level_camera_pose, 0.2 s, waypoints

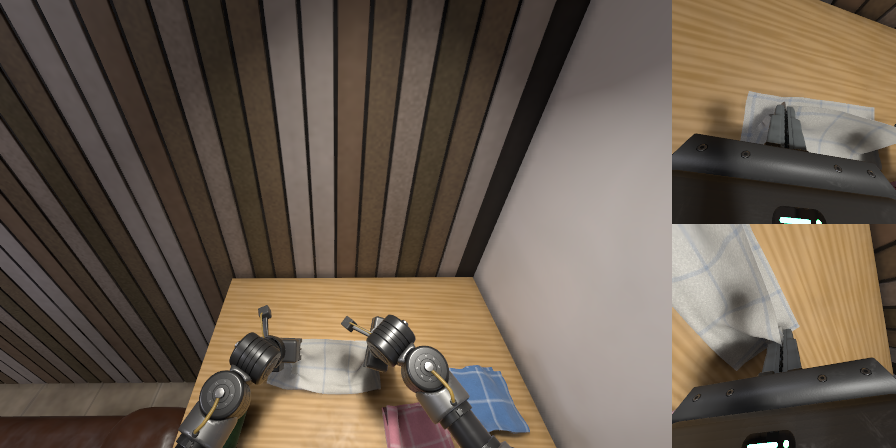R 93 724 408, -7 89 44, 25 -41 88, 2. L -123 723 414, 16 79 59, 99 -12 -11, 2. Base. Head 0 38. Camera 1610, 0 62 79, 100 0 0
R523681352493589544525459588002 L469681354516579559599488489002 B500500500 E500500

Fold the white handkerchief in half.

R522681354492589544525459588000 L468681355515579559599488491000
